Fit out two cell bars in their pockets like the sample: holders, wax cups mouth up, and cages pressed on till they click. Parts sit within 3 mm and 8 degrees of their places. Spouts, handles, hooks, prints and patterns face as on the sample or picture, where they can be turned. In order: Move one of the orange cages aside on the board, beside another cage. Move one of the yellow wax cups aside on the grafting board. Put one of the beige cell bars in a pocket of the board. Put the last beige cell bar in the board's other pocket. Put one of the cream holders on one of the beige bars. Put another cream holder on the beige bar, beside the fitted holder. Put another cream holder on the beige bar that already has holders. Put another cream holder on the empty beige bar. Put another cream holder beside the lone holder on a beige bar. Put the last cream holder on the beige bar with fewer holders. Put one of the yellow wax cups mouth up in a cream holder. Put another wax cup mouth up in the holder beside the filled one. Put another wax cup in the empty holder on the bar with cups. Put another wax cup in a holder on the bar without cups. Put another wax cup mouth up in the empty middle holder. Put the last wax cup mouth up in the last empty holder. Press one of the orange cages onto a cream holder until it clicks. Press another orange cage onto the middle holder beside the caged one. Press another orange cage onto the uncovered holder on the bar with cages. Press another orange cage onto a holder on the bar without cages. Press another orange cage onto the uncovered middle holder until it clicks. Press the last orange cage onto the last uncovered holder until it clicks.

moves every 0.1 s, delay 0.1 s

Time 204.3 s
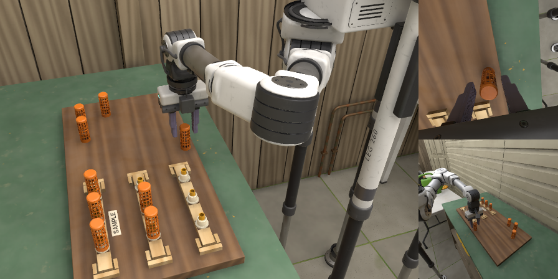C538 R483661463500600500596500529041e526590384

hold
hold
hold
R498494496
R495487491500500500490
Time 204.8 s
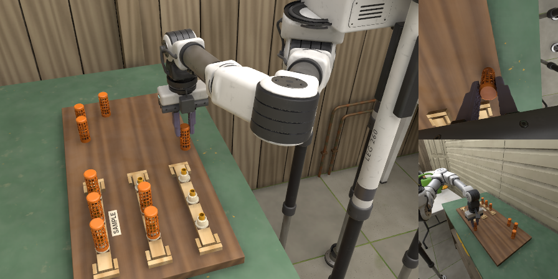C538 R483661463500600500596500529024e526590384

R487483478
R481483466
R476484458
R475486455
R474487454
